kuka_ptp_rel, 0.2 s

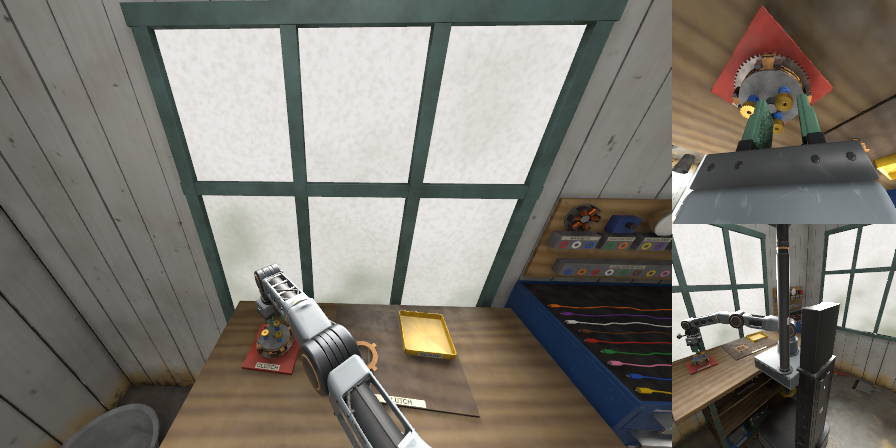R joints -38 73 29 0 76 169, 574 404 116, 3 2 -100, 76 -65 1, 32. Torso joints 574. Base. Camera 31 170 771, 89 3 -46, 4 -100 0

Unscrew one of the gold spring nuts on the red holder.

PTP_REL {A1 -0.04, A2 -0.41, A3 2.38, A4 0.00, A5 -1.98, A6 0.04}
